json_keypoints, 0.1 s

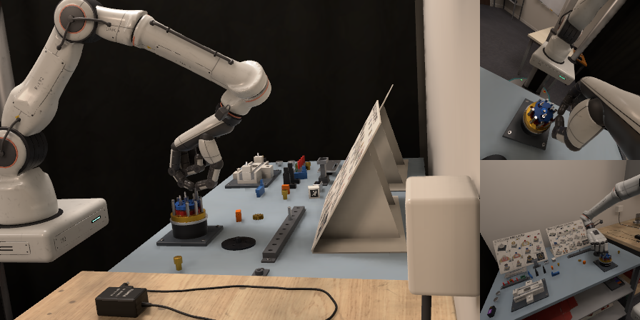R 488 69 105, -8 0 -100, -98 18 8, 0, tips 25 54 154, 26 77 157, 9 64 90, -14 61 81, -31 59 73. Base. Camera 948 -1182 424, -26 95 -19, 96 25 -9
{"arm": {"points": [497.4, 68.8, 224.4, 497.5, 66.8, 104.0, 477.9, 70.3, 105.6], "thumb": [24.5, 54.4, 154.5], "index": [26.3, 77.3, 157.0], "middle": [9.5, 63.7, 90.0], "ring": [-14.1, 61.3, 80.6], "little": [-30.9, 58.8, 73.0]}, "base": [0.0, 0.0, 0.000]}

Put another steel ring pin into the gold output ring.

{"arm": {"points": [493.3, 68.6, 222.3, 496.6, 64.9, 101.9, 476.5, 68.6, 103.0], "thumb": [25.7, 58.6, 152.3], "index": [27.0, 72.9, 154.8], "middle": [9.4, 63.4, 89.8], "ring": [-14.3, 61.4, 80.4], "little": [-30.7, 59.2, 73.0]}, "base": [-0.1, 0.1, 0.000]}
